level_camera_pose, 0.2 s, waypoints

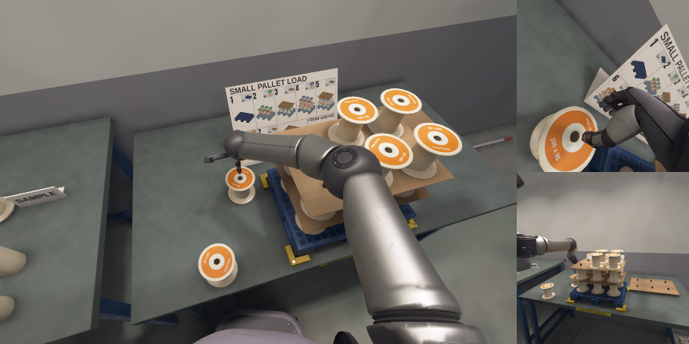R -62 626 468, 2 99 -10, -2 10 99, 51, tips 13 7 104, 17 71 105, 4 71 105, -10 72 102. Base. Camera 757, 0 82 57, 100 0 0
R485657367502599490498510599051t500500500i500500500m500500500r500500500 B500500500

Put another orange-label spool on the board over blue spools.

R484663367502599490498510599051
